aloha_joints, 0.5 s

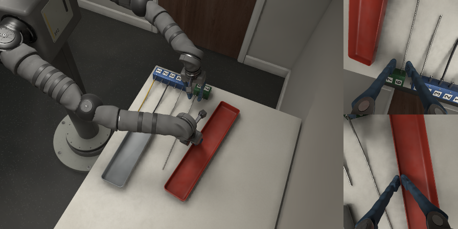R joints 71 21 -64 36 -124 85 -90, 758 -226 852, 20 31 -93, 95 -30 10, 2. L joints 81 -6 -85 36 -133 94 -82, 705 -27 890, 16 -1 -99, -98 10 -16, 28. Camera 782 -810 1998, -12 51 -85, 96 27 3
[1.418, -0.101, -1.489, 0.622, -2.328, 1.648, -1.429, 0.23, 1.244, 0.362, -1.111, 0.627, -2.171, 1.488, -1.565, 0.02]

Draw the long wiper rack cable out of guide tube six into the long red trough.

[1.418, -0.101, -1.490, 0.623, -2.328, 1.648, -1.429, 0.23, 1.246, 0.357, -1.115, 0.614, -2.161, 1.495, -1.606, 0.18]
